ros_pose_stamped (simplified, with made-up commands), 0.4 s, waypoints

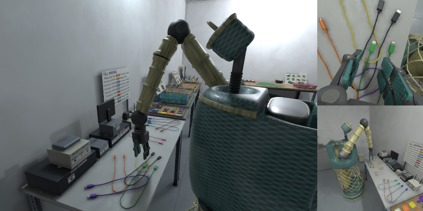R 460 103 914, 2 -10 -99, -98 -22 0, 44. Base. Camera -106 699 1474, 58 -76 -31, -79 -61 2
pose: {position: {x: 0.4598, y: 0.1030, z: 0.9136}, orientation: {x: 0.780, y: -0.623, z: 0.039, w: 0.033}}
gripper: {position: 0.0443}
base: {forward: 0.0000, left: 0.0000, turn_left: 0.000}

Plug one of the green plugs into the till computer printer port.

pose: {position: {x: 0.4545, y: 0.1037, z: 0.8582}, orientation: {x: 0.776, y: -0.628, z: 0.040, w: 0.030}}
base: {forward: 0.0001, left: 0.0000, turn_left: 0.000}
